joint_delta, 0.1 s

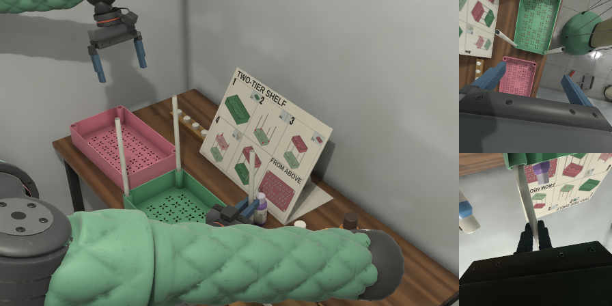R joints 71 20 -124 103 -36 -85 -57, 730 68 881, 97 26 0, -26 97 0, 12. L joints 54 81 -54 118 99 -83 -55, 619 457 1127, 0 -30 -95, -100 0 0, 110. Torso joints 811. Base. Camera -27 -769 1879, 51 62 -60, 78 -63 0

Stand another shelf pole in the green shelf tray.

R495499499494497502503488 L500499500499500500500500 B500500500
